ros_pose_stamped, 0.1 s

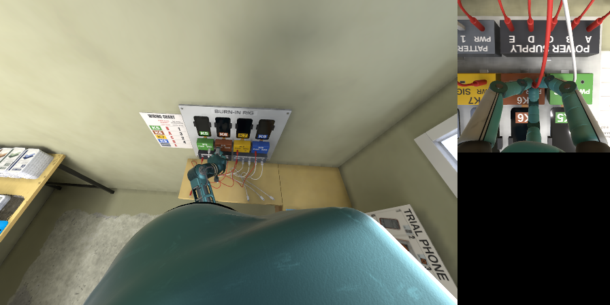R 506 -209 211, 76 -49 -43, 65 61 45, 4, tips 0 -11 151, 11 6 151, -7 4 148. Base. Head -30 57. Camera 88 -33 909, 47 -27 -84, -49 -87 0
pose: {position: {x: 0.5062, y: -0.2095, z: 0.2109}, orientation: {x: 0.443, y: 0.720, z: -0.015, w: 0.534}}
gripper: {position: 0.0045}
thumb: {thumb_x: 0.0000, thumb_y: -0.0109, thumb_z: 0.1507}
index: {index_x: 0.0108, index_y: 0.0062, index_z: 0.1510}
middle: {middle_x: -0.0071, middle_y: 0.0041, middle_z: 0.1482}
base: {forward: 0.0000, left: 0.0000, turn_left: 0.000}
head: {pan: -0.516, tilt: 1.001}

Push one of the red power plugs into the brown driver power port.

pose: {position: {x: 0.5120, y: -0.2136, z: 0.2087}, orientation: {x: 0.431, y: 0.717, z: -0.009, w: 0.548}}
gripper: {position: 0.0032}
thumb: {thumb_x: 0.0020, thumb_y: 0.0100, thumb_z: 0.1379}
index: {index_x: -0.0122, index_y: -0.0168, index_z: 0.1295}
middle: {middle_x: 0.0009, middle_y: 0.0001, middle_z: 0.1441}
base: {forward: 0.0001, left: 0.0000, turn_left: 0.000}
